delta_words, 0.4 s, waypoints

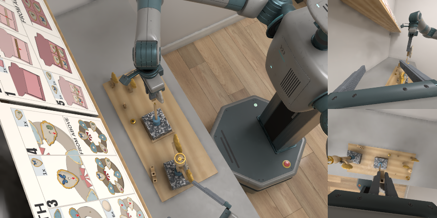R -62 1086 522, -1 100 0, -47 -1 88, 15. L 46 1116 152, -79 7 61, 58 -23 78, 128. Base. Camera 1404, -1 92 39, 100 1 0

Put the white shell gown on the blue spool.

R right 7 down 1 near 11 tipaway 0 close 15 L left 1 away 1 tipaway 0 B500500500
